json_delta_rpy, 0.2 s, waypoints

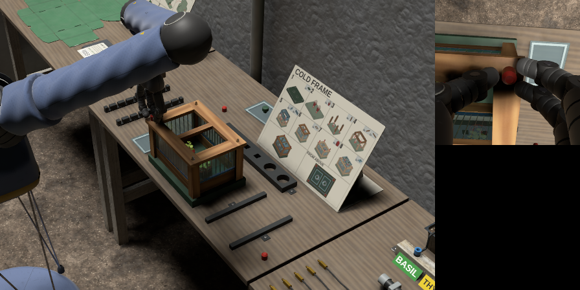R 553 -159 978, 0 0 -100, -1 100 0, 18, tips 0 -21 177, 15 19 178, -15 20 178. Base. Camera -245 -1785 2237, 43 67 -61, 84 -54 -1

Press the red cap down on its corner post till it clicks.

{"arm": {"position": {"x": 0.2, "y": 2.8, "z": 14.1}, "rotation": {"roll": -0.4, "pitch": 0.3, "yaw": 0.0}, "grip": 0.13, "thumb": {"thumb_x": 0.0, "thumb_y": 0.3, "thumb_z": 0.0}, "index": {"index_x": 0.0, "index_y": 2.2, "index_z": 0.0}, "middle": {"middle_x": 0.0, "middle_y": 0.9, "middle_z": 0.0}}}
